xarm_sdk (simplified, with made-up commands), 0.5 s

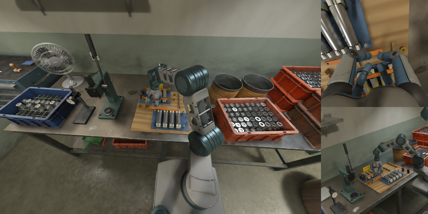R 567 266 919, 3 9 -100, 86 51 7, 28, tips 0 -23 157, 22 0 157, 0 23 158, -23 0 157. Base. Head 4 50. Camera 16 169 1543, 64 5 -77, 8 -100 0
arm.set_servo_cartesian([567.3, 265.7, 919.1, 176.2, -3.5, 121.0])
arm.set_gripper_position(146)
arm.move_thumb(0.0, -23.3, 157.5)
arm.move_index(22.4, 0.0, 157.4)
arm.move_middle(0.0, 23.2, 157.6)
arm.move_ring(-22.5, 0.0, 157.3)
base.move(0.0, 0.0, 0.0)
head.move(4.5, 50.4)

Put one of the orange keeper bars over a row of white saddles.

arm.set_servo_cartesian([568.0, 264.7, 880.7, 176.1, -3.9, 135.0])
arm.set_gripper_position(147)
arm.move_thumb(0.0, -23.4, 157.1)
arm.move_index(22.8, 0.0, 157.5)
arm.move_middle(0.0, 23.5, 157.3)
arm.move_ring(-22.9, 0.0, 157.4)
